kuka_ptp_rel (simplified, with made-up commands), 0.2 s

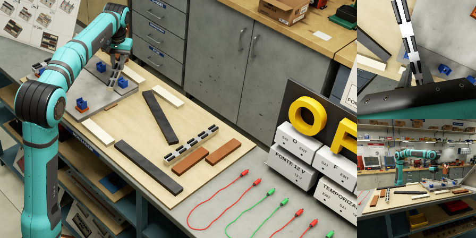R joints -33 8 88 0 84 -8, 631 372 986, 0 0 -100, -66 75 0, 23. Camera -250 -962 2119, 51 55 -66, 77 -64 5

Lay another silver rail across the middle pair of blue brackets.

PTP_REL {A1 -3.05, A2 -0.49, A3 0.68, A4 -0.13, A5 -0.10, A6 10.96}
GRIP(0.5)
